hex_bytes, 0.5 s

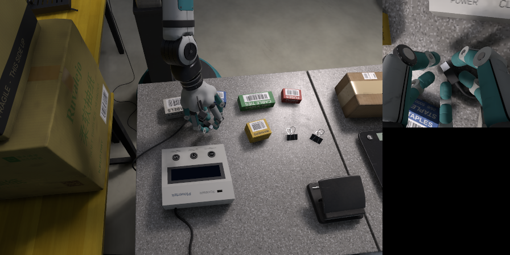R 44 660 367, 32 90 -29, -67 43 61, 37, tips 0 -27 146, 24 -8 146, 17 21 147, -16 21 147, -24 -8 146. Camera 683, -1 88 47, 100 1 0

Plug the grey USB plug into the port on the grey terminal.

807804805800800800D7480086A7DA7598327C97857657A887675D7A788E8327BC
